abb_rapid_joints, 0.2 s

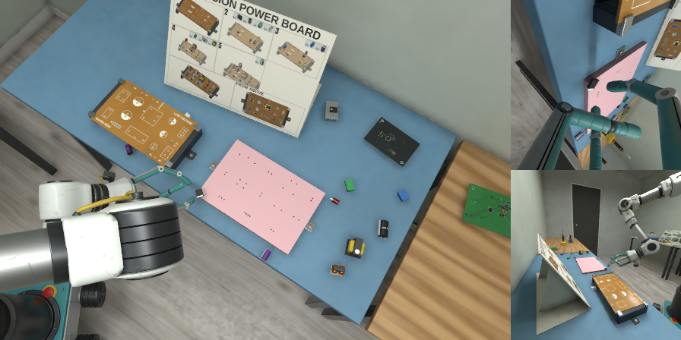R joints 38 68 -111 115 5 -97 160, 305 -544 45, 22 -78 -58, 17 -56 81, 55, tips 0 54 154, 21 12 200, -21 12 200. Torso joints 480. Base. Camera 24 -688 983, 34 -3 -94, -1 -100 3
MoveAbsJ [38.4,67.9,-110.9,114.8,4.9,-97.1,160.4], vmax, fine, tool0;
g_MoveTo 55.2;
Set_thumb [0.0,53.6,154.0];
Set_index [20.9,11.9,199.5];
Set_middle [-21.2,11.9,199.5];
Set_torso [480.0];
Set_base [0.0,0.0,0.0];

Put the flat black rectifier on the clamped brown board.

MoveAbsJ [37.0,66.0,-110.5,109.3,5.2,-93.5,161.3], vmax, fine, tool0;
g_MoveTo 55.1;
Set_thumb [0.0,53.7,153.8];
Set_index [20.5,11.9,199.1];
Set_middle [-20.8,12.0,199.2];
Set_base [0.0,0.2,0.0];
